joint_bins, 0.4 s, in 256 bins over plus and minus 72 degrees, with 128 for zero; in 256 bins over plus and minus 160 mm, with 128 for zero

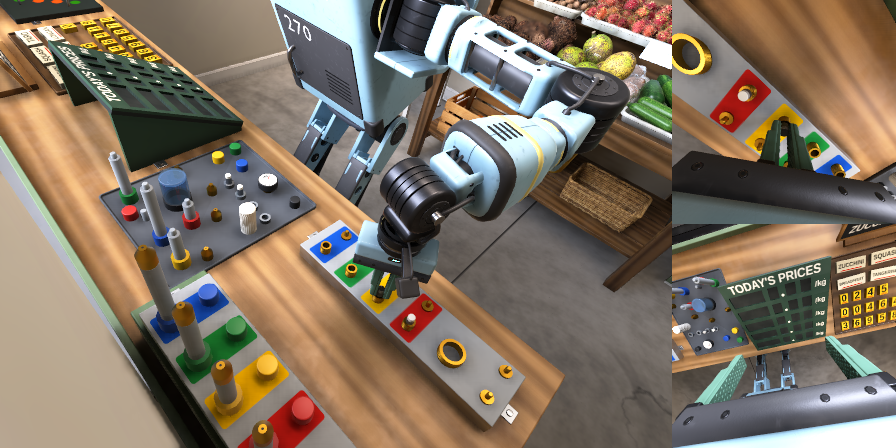R joints 139 38 -77 97 115 -114 67, 438 -193 375, 0 0 -100, 0 -100 0, 110. L joints 123 86 -108 103 88 -81 48, 407 526 61, 0 0 -100, 52 -85 0, 11. Torso joints 433. Base. Camera 739 676 575, -53 -43 -73, -72 68 12

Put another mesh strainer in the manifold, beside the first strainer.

128 128 128 128 128 128 128 255 128 128 128 128 128 128 128 19 128 128 128 128
